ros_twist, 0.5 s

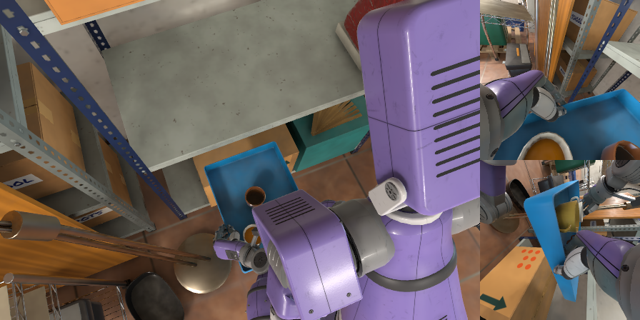R 249 28 650, 71 0 -70, 0 100 0, 0, tips 15 40 124, 21 52 125, 4 52 125, -12 53 122. L 256 288 658, 66 -17 -73, -12 -98 13, 0, tips 15 -38 123, 22 -50 124, 4 -51 124, -13 -50 121. Camera 69 298 1702, 34 -12 -93, -37 -93 -1

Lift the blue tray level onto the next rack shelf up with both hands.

right_twist: {linear: {x: 0.003, y: 0.000, z: 0.022}, angular: {x: 0.00, y: 0.00, z: 0.00}}
right_gripper: {position: 0.000}
right_thumb: {thumb_x: 0.000, thumb_y: 0.000, thumb_z: 0.000}
right_index: {index_x: 0.000, index_y: 0.000, index_z: 0.000}
right_middle: {middle_x: 0.000, middle_y: 0.000, middle_z: 0.000}
right_ring: {ring_x: 0.000, ring_y: 0.000, ring_z: 0.000}
left_twist: {linear: {x: 0.003, y: 0.000, z: 0.022}, angular: {x: 0.00, y: 0.00, z: 0.00}}
left_gripper: {position: 0.000}
left_thumb: {thumb_x: 0.000, thumb_y: 0.000, thumb_z: 0.000}
left_index: {index_x: 0.000, index_y: 0.000, index_z: 0.000}
left_middle: {middle_x: 0.000, middle_y: 0.000, middle_z: 0.000}
left_ring: {ring_x: 0.000, ring_y: 0.000, ring_z: 0.000}
